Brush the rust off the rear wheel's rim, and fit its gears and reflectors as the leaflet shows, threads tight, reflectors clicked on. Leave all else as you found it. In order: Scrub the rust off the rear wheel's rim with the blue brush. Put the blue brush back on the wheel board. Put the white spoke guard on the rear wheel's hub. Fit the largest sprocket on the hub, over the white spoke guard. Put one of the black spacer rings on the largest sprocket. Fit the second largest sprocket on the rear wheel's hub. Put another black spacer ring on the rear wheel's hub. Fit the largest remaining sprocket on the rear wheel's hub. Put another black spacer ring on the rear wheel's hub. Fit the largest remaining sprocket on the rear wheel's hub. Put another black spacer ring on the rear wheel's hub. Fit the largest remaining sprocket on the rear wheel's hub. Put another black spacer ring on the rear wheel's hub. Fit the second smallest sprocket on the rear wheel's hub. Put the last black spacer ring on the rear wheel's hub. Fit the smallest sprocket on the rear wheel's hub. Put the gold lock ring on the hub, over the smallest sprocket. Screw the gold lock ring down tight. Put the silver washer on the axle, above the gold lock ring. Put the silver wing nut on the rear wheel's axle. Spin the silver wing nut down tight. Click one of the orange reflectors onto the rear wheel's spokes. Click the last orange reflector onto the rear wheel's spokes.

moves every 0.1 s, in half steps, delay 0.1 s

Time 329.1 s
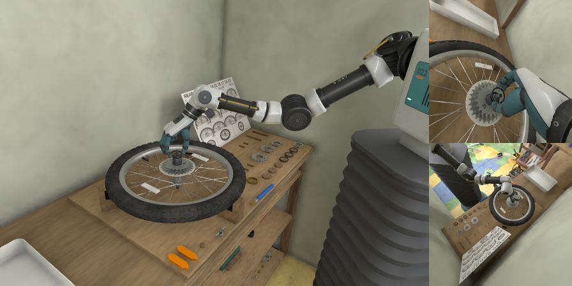C527 R473631492499600499409499458035t516522624i523572625m506572625r490543556l478542551e572588490

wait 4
R506496498
Rt499517496
R506496500
R504494499
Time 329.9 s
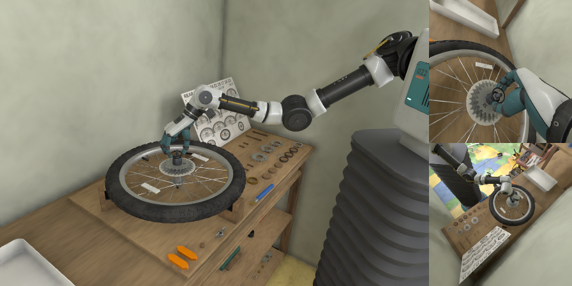C527 R473631492499600499409499458035t514522624i523572625m506573625r490543556l478542551e573589490

hold
hold
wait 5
R506504498499500502500t502517496m501491497
R508512498499502502500
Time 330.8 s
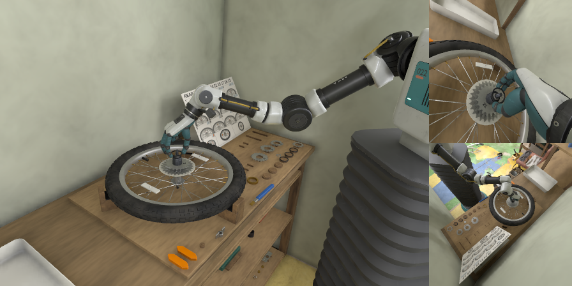C527 R473631492499600499409499458035t514522624i523572625m506573625r490543556l478542551e573589491

R506514498
R503510497
R503508497498500501500
R504508499
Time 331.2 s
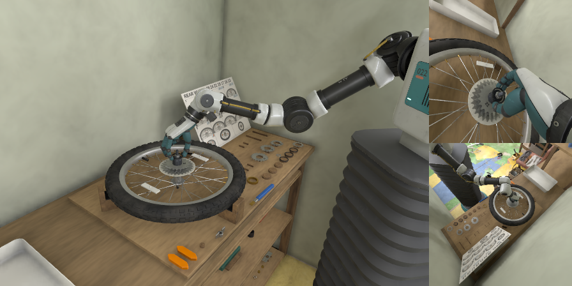C527 R474634492498600499409498459035t514522624i523572625m507573625r490543556l478542551e574591491

R502506499
R502508499
R503510497
R503512497t503517496
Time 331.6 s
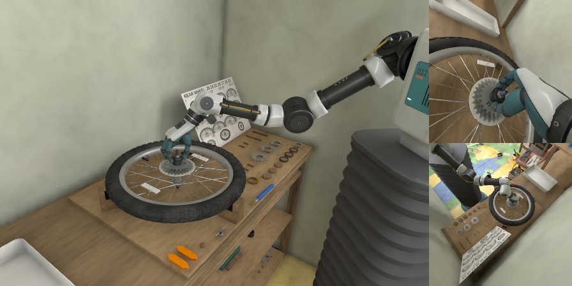C527 R474637492498600498409497459035t514522624i523572625m507573625r490543556l478542551e574591491

R504508499
hold
hold
hold
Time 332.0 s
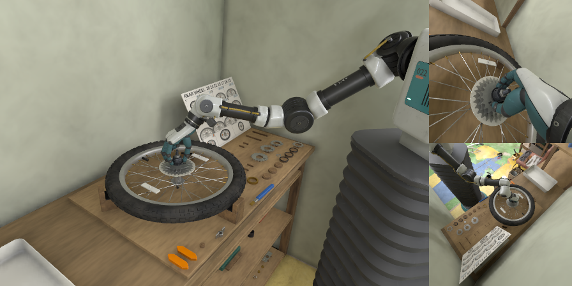C527 R474639492498600498409497459035t515522624i523572625m507573625r490543556l478542551e574591490

Rt501509499i499495499m500495499
Rt500499500i500499500m500499500
Rt500498500i500502500m500502500
Rt500496500i500504500m500504500
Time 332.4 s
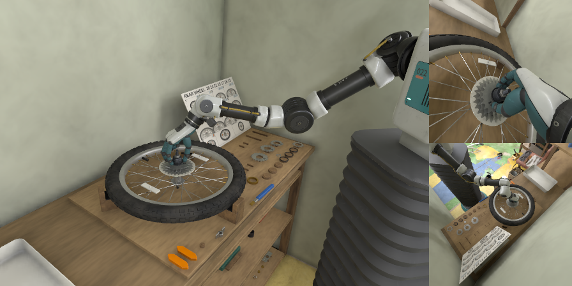C527 R474639492498600498409497459038t514520624i524573626m507574625r490543556l478542551e574591490

Rt501493500i500508500m500507500r500499502l500499501
Ri500507500m500507500r501497503l501497503
Rt500495500i500504500m500503500r500498506l501498505
Rt500498500r500499504l501499503
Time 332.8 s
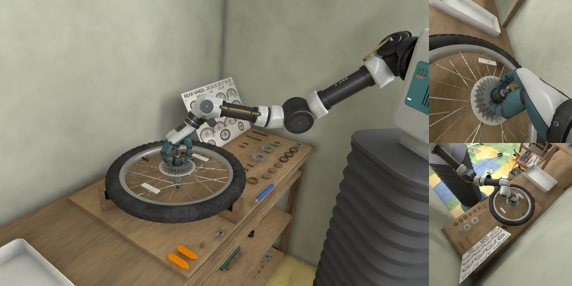C527 R474639492498600498409497459052t515514624i524580626m507581625r490540559l479539554e574591490

R501486498l500500502
R501468498r500500502l500500502
R501448498
R502432499t500501500r500500502
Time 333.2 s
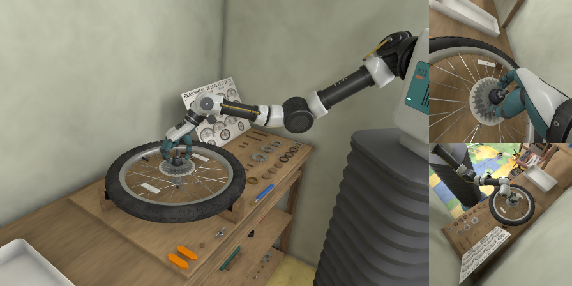C527 R474634492498600498409497459053t515513624i524580626m507580625r490540562l478539557e574591491

R502432499r500500502l501500502
R501444498r500500502
R503466497r500500502
Rr500500502l500500501
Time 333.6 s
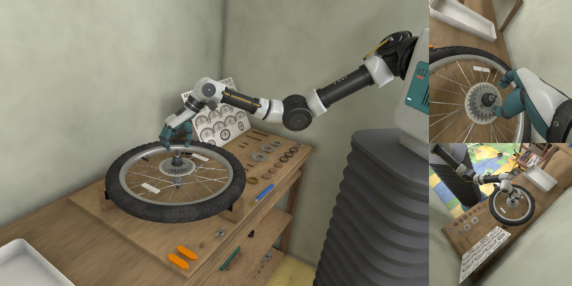C527 R474623492498600498409497459052t515514624i524580626m507580625r490540565l479539559e573589492

hold
hold
hold
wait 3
R518492512502498499500t500488500i500512500m500512500
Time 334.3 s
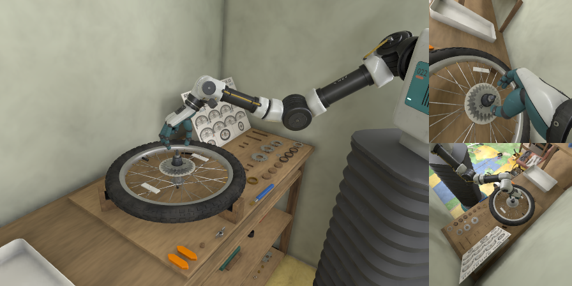C527 R474623492498600498409497459052t515514624i524580626m507580625r490540566l479539559e573589492

R533490528501496498500t500480500i500517500m500520500
R551492548499496498500i500515500
R565496560499492498500i500510500
R576502568501488498500
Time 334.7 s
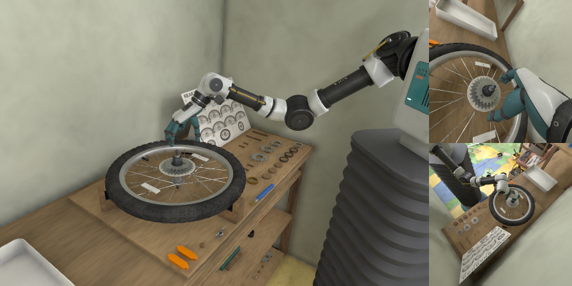C527 R483622501499600498410499456090t515494624i524598626m507600625r490540566l479539559e581593503

R578508569502486499500t500499500
R579514567500482500500
R581520564500480500500
R580522560500478500500i500500499
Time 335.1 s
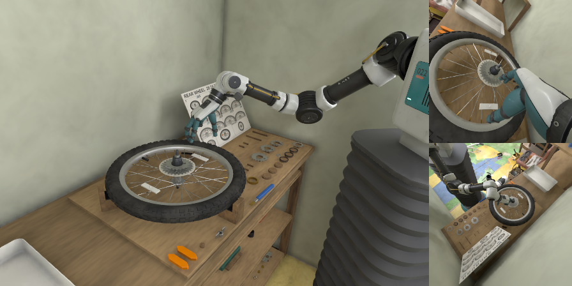C527 R499625516499600500416499445092t515493624i524601626m507600625r490540566l479539559e597592524

R581526558499476498500
R582530555498476499500
R582532554498478499500
R581534556498478499500
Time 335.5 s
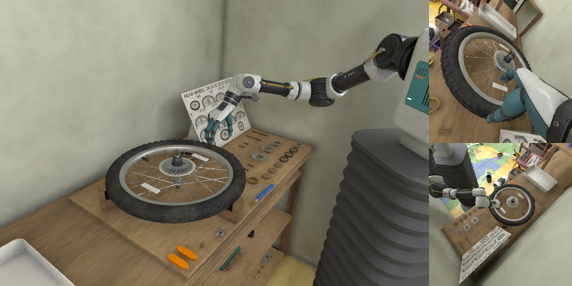C527 R517632528500600499427499432092t515493624i524601625m507600625r490540566l479539559e612581542

R577536559498480499500
R576540561499482498500
R571542561502482499500
R569544559502482499500
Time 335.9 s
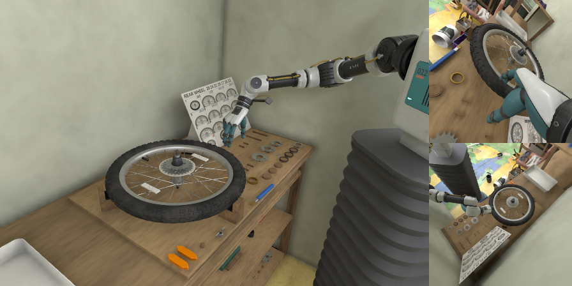C527 R532641541501600499438500422092t515493624i524601625m507600625r490540566l479539559e620567552

R571546559502482499500
R574548554502482501500
R576550547501480502500
R576548539498478501500
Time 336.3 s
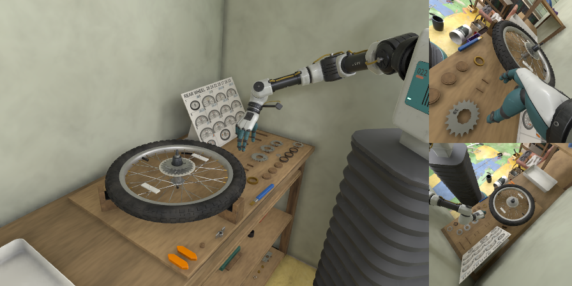C527 R547652553499600500449500414092t515493624i524601625m507600625r490540566l479539559e623564554

R573544529498480501500
R559534518498484501500
R541522511500488500500
R522510504
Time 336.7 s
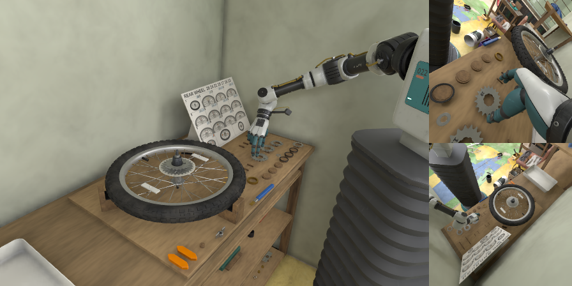C527 R560660558499600498459498409092t515493624i524601625m507600625r490540566l479539559e625567553

hold
hold
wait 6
R499496496
hold
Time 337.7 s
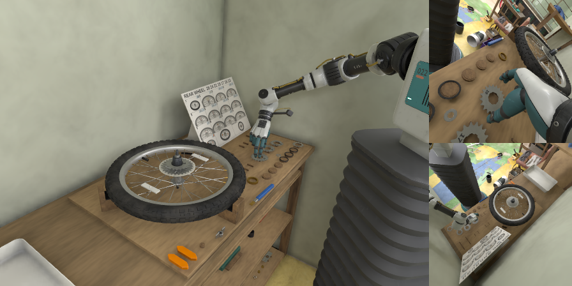C527 R561661558499600499460498408092t515493624i524601625m507600625r490540566l479539559e626567553

hold
hold
R499512498
R498530501
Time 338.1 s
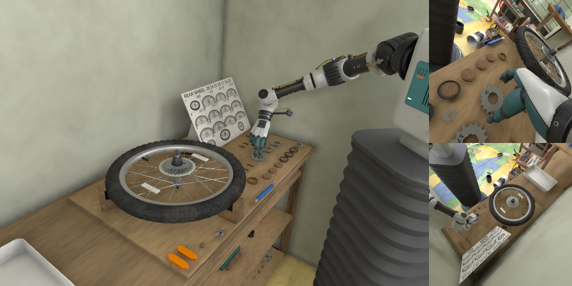C527 R560662558499600499460498408092t515493624i524601625m507600625r490540566l479539559e625569552

R499534498
R499528496500500500500
R501514496
hold
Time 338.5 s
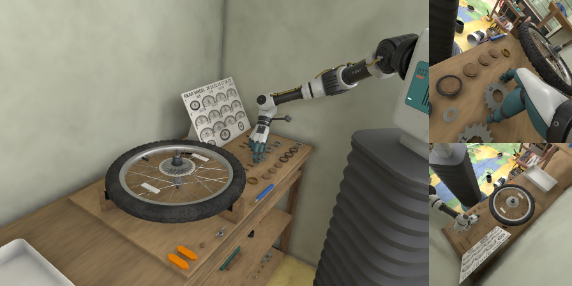C527 R560669558499600498460498408092t515493624i524601625m507600625r490540566l479539559e624577547

hold
Rt500506500i500492500m500494500
R499496498t500512500i500486500m500488500
Rt500512500i500487500m500488500
Rt500505500i500494500m500495500
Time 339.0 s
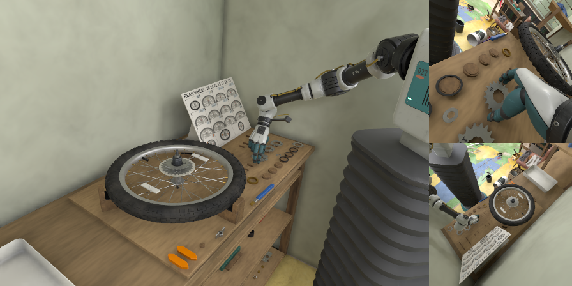C527 R560669558499600498460498408076t515500624i524591625m507592625r490540566l479539559e624577547

Ri500498501m499500500
Rt500508501i500497501m500498500r500500498l500500499
Rt500510501i500496501r500500497l501500497
Rm500497500
R501492498i499495500m500496500r500500497l501501497
R499478498r500500497l501500497
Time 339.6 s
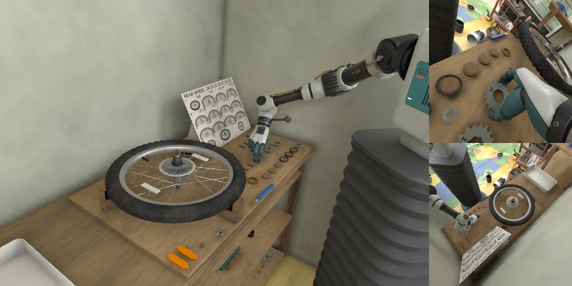C527 R560669558499600498460498408075t515501624i524590626m507592625r490540563l479539557e624577548

R495460497
R488450493500504500500r500500497l500500498
R474446489502508501500
R452440478504514501500
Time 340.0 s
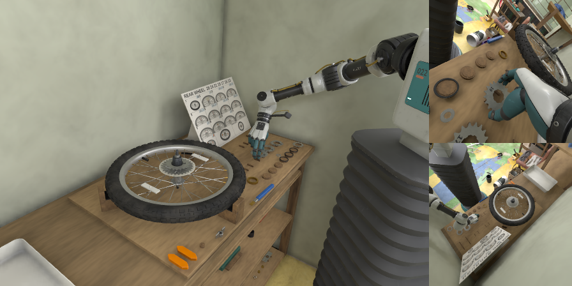C527 R558661558499600498458498409075t515501624i523590625m507591625r490540560l479539554e625568552

R435436469502518501500r500501498l500501499
R429436456501518502500
R432440443498516501500
R437446431498516499500t501509501r499501499l500501499
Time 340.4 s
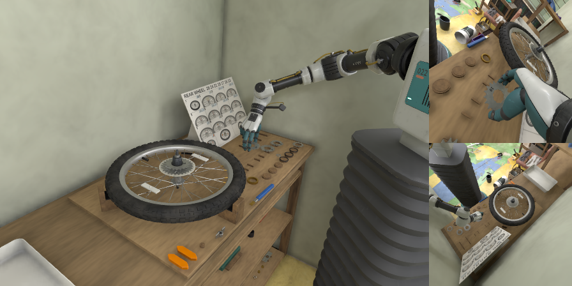C527 R544649551498600500448499415075t515501624i523590625m507591625r490541558l479540553e622561554

R439450426496516499500
R437454426496514501500
R433456428498514501500
R428460431500518500500
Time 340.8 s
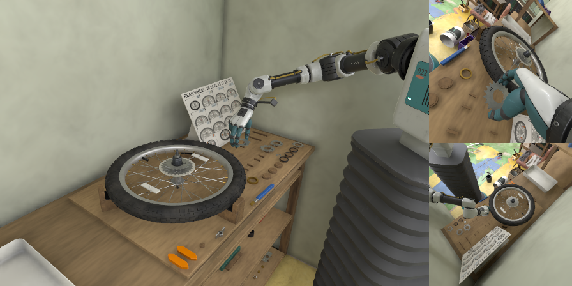C527 R531639536499600498439498421075t515501625i523590625m507591625r490542557l478541552e619569551

R423460435501520502500
R418462440502522501500
R416462445502526501500
R414464446502526501500
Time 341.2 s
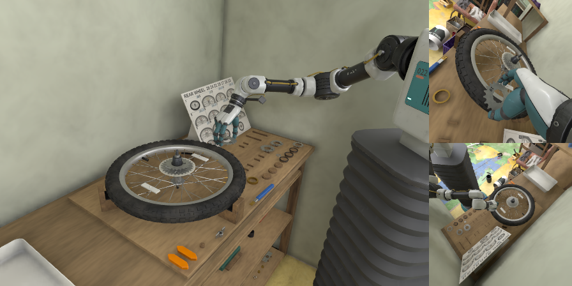C527 R514631523499600499428498431075t515501625i523590625m507591625r490542557l478541552e609586537

R418464445502526501500
R418464440502524499500
R420468438502522499500
R423474435500518500500
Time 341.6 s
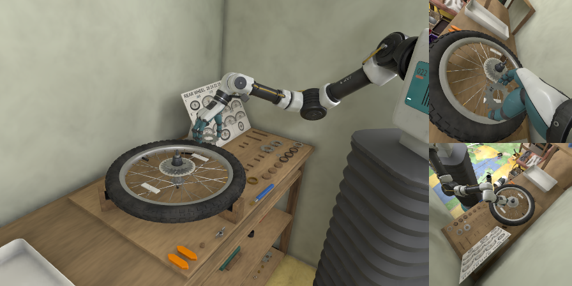C527 R496624511499600499416499446075t515501625i523590625m507591625r490542557l478541552e591594516

R424478432500516500500
R426490432500512500500
R429502433501508502500
R448520448
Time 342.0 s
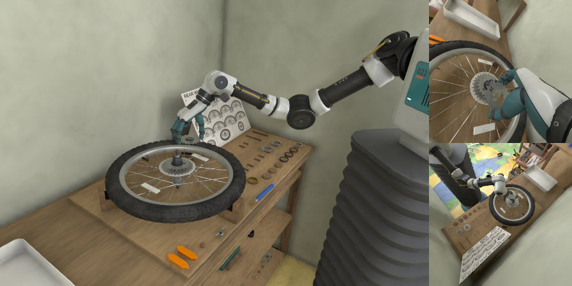C527 R480621497499600498411499455075t515501625i523590625m507591625r490542557l478541552e575590496

R470534469
R488544489
R499538498t499509500i500495500r500501499
R504522501
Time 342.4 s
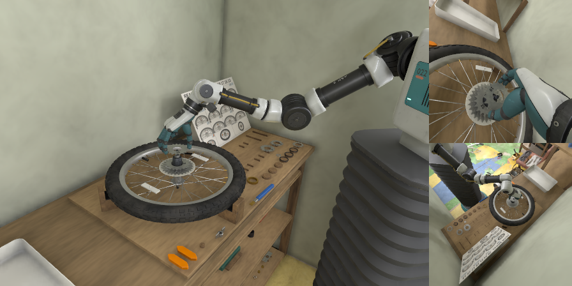C527 R473629491499600499410499455075t515501625i523590625m507591625r490542557l478541552e573588491

hold
hold
hold
hold
hold
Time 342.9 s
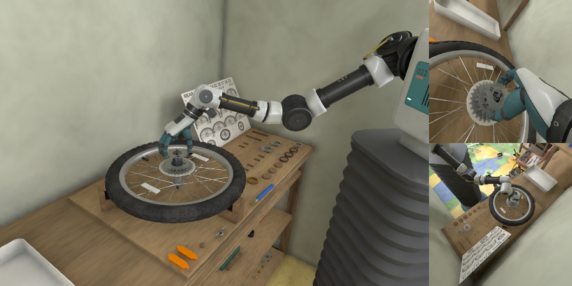C527 R473631492498600499411498455075t514501624i524590625m507591625r490542557l478541552e573589491

Rt501508501
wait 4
R504496499
hold
hold
hold
R503504497502500501500
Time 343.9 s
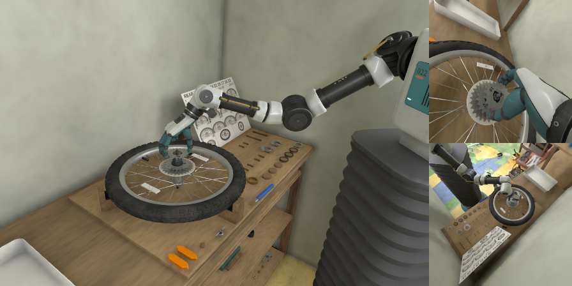C527 R473631492498600499411498455075t515501625i524590625m507591625r490542557l478541552e573589491

R503512497t502509501
R503514497
R503508497
R503504497
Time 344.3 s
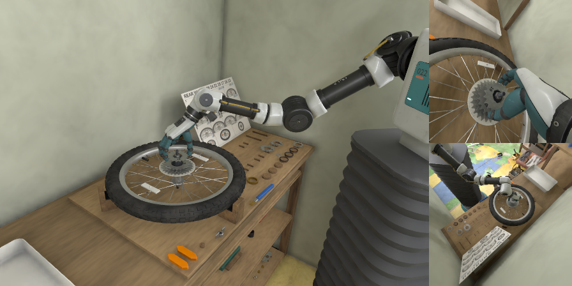C527 R473634492498600500411498455075t516501625i524590625m507591625r490542557l478541552e573590490

R504502499
R502500499t499509500
hold
hold
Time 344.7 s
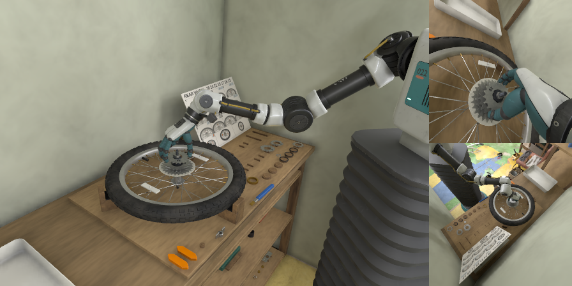C527 R473635492498600500411498455075t515501625i524590625m507591625r490542557l478541552e573590490

hold
Rt500506501i500496501m500498500
Rt500502500i500499500m500499500
Rt500499500i500501500m500501500
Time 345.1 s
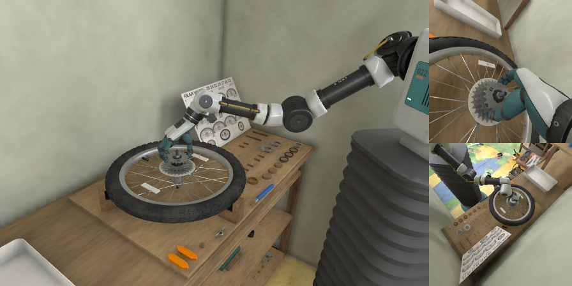C527 R473635492498600500411498455075t515501625i524590626m507592625r490542557l478541552e573590490

Rt500497500i500503500m500503500
Rt500495500i500505500m500505500
Rt500492500i500509500m500508500r500499502l500500503
Rt500495500r500498506l500499503
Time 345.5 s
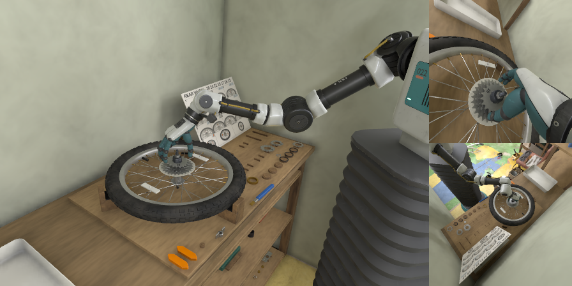C527 R473635492498600500411498455087t515495624i524597625m507597626r490542557l478541552e573590490

Rt500498500
R503494497t500501500l501498504
R503482497r500500502
R504468499r500500502
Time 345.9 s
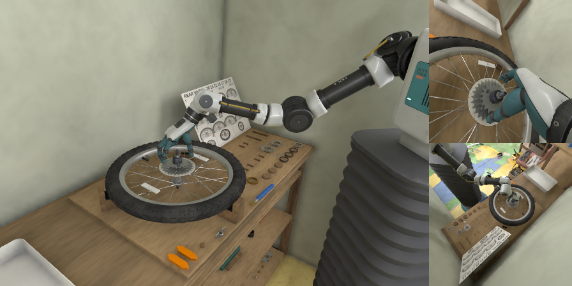C527 R474634491498600500411498455093t515493624i524601625m507601625r490540563l479539557e574590490

R502454499r500500502l500500502
R502448499r500500502
R503450497r500500502l500500502
R503464497
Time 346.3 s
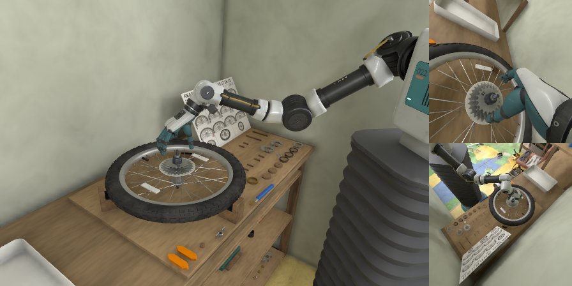C527 R474625492498600500410498456093t515493624i524601625m507601625r490540565l478539559e573589491

R501480498
R501490498
hold
hold
hold
